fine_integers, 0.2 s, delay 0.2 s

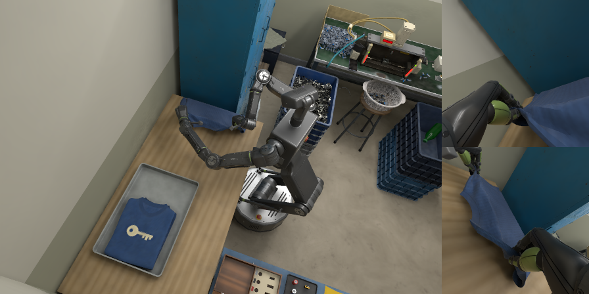R 365 24 892, 8 -5 -100, 84 -54 9, 0, tips 15 41 125, 22 53 126, 3 47 125, -12 47 121, -28 49 109. L 710 138 894, 46 -41 -79, -58 53 -62, 0, tips 12 -43 124, 22 -49 125, 3 -52 126, -12 -47 122, -28 -48 109. Base. Camera -122 1118 2490, 25 -48 -84, -81 -58 9
36519,2390,89166,26853,14716,703,0,1522,4125,12528,2171,5285,12641,312,4733,12546,-1220,4715,12115,-2774,4855,10928,71022,13817,89375,-11105,25035,-8626,0,1198,-4286,12436,2197,-4899,12528,289,-5238,12591,-1235,-4654,12188,-2777,-4842,10890,0,0,0

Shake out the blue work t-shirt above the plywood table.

36468,2559,89173,26854,14705,691,0,1996,7693,10612,1822,2926,11593,470,3838,12051,-1220,4719,12118,-2770,4857,10930,70992,13951,89408,-11096,25029,-8639,0,1953,-7708,10664,1839,-2924,11588,470,-4081,11995,-1237,-4656,12190,-2772,-4843,10891,-3220,10190,-2
